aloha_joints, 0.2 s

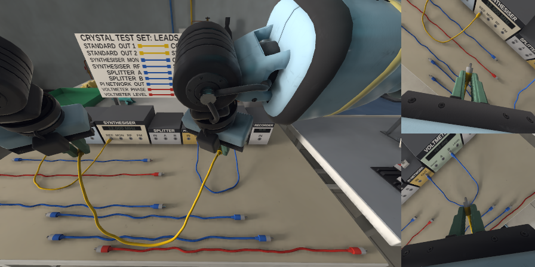R joints 151 16 -94 108 -85 98 -60, 471 -50 219, 37 -20 -91, -50 -86 -1, 13. L joints 154 57 -98 126 89 -98 95, 468 283 217, 37 21 -90, 48 -88 0, 13. Torso joints 330. Base. Head 0 37. Camera 226 -1 445, 80 0 -60, 0 -100 0
[2.684, 0.995, -1.712, 2.199, 1.559, -1.709, 1.655, 0.12, 2.627, 0.275, -1.635, 1.878, -1.477, 1.713, -1.056, 0.12, 0.330, 0.000, 0.000, 0.000, -0.002, 0.640]

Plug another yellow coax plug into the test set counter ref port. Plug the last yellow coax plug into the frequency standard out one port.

[2.683, 0.994, -1.712, 2.197, 1.558, -1.708, 1.655, 0.00, 2.627, 0.275, -1.635, 1.876, -1.477, 1.713, -1.057, 0.00, 0.330, 0.001, 0.020, 0.000, 0.000, 0.642]
